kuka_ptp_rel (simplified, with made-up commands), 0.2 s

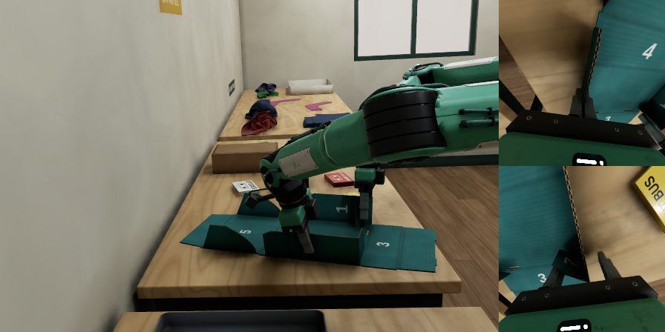R joints 81 35 -101 105 80 -73 74, 536 -107 839, 1 8 -100, -3 -100 -8, 62. L joints 89 29 -111 78 113 -68 39, 634 144 840, -21 -22 -95, -1 -97 22, 2. Torso joints 630. Base. Camera 403 1151 1316, 33 -91 -26, -94 -32 -5

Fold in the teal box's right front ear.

R: PTP_REL {A1 0.07, A2 -0.23, A3 0.17, A4 -0.63, A5 0.53, A6 -0.47, A7 -0.54}
R: GRIP(62.5)
L: PTP_REL {A1 0.06, A2 -0.01, A3 -0.02, A4 0.10, A5 -0.03, A6 0.01, A7 0.12}
L: GRIP(0.0)
SET_base({forward -0.1, left -0.1, turn_left -0.05})
